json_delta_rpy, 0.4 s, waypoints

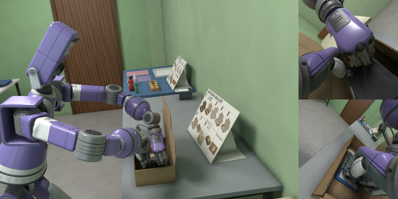R 487 -47 58, 14 2 -99, 0 100 2, 0, tips 14 38 124, 21 50 125, 3 49 125, -13 47 121. L 565 -46 58, 14 -1 -99, -1 100 -1, 0, tips 15 -36 125, 21 -50 126, 5 -50 125, -13 -47 122. Base. Camera 486 -1176 779, 5 94 -33, 99 -8 -9

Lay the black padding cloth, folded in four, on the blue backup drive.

{"right": {"position": {"x": 0.5, "y": -4.3, "z": 0.8}, "rotation": {"roll": 0.0, "pitch": 0.0, "yaw": 0.4}, "thumb": {"thumb_x": 2.0, "thumb_y": 2.0, "thumb_z": -2.0}, "index": {"index_x": 0.0, "index_y": 6.0, "index_z": -0.9}, "middle": {"middle_x": 1.0, "middle_y": 11.0, "middle_z": 0.0}, "ring": {"ring_x": -1.0, "ring_y": 13.1, "ring_z": 1.0}}, "left": {"position": {"x": 0.5, "y": -4.2, "z": 0.7}, "thumb": {"thumb_x": 0.0, "thumb_y": -3.0, "thumb_z": -2.0}, "index": {"index_x": 0.0, "index_y": -6.0, "index_z": 0.0}, "middle": {"middle_x": -1.0, "middle_y": -9.0, "middle_z": 0.0}, "ring": {"ring_x": 0.0, "ring_y": -13.0, "ring_z": 1.0}}, "base": {"forward": 0.1, "left": -0.1, "turn_left": 0.0}}
